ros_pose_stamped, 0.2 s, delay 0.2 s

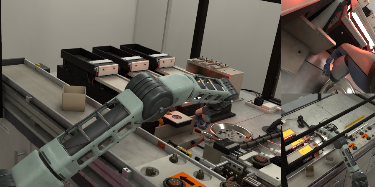R 1086 -25 21, 11 -9 -99, 17 98 -7, 0, tips 14 31 90, 16 46 92, 6 37 57, -8 34 51, -18 33 46. Camera -58 -862 644, 64 69 -34, 75 -65 11
pose: {position: {x: 1.0860, y: -0.0252, z: 0.0208}, orientation: {x: 0.082, y: 0.994, z: -0.041, w: 0.058}}
gripper: {position: 0.0000}
thumb: {thumb_x: 0.0143, thumb_y: 0.0309, thumb_z: 0.0905}
index: {index_x: 0.0156, index_y: 0.0455, index_z: 0.0916}
middle: {middle_x: 0.0057, middle_y: 0.0372, middle_z: 0.0573}
ring: {ring_x: -0.0083, ring_y: 0.0345, ring_z: 0.0510}
little: {little_x: -0.0181, little_y: 0.0333, little_z: 0.0460}

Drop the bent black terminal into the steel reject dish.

pose: {position: {x: 1.0947, y: -0.0409, z: 0.0426}, orientation: {x: 0.112, y: 0.989, z: -0.036, w: 0.088}}
thumb: {thumb_x: 0.0146, thumb_y: 0.0329, thumb_z: 0.0888}
index: {index_x: 0.0157, index_y: 0.0440, index_z: 0.0907}
middle: {middle_x: 0.0057, middle_y: 0.0371, middle_z: 0.0571}
ring: {ring_x: -0.0083, ring_y: 0.0346, ring_z: 0.0509}
little: {little_x: -0.0179, little_y: 0.0333, little_z: 0.0459}
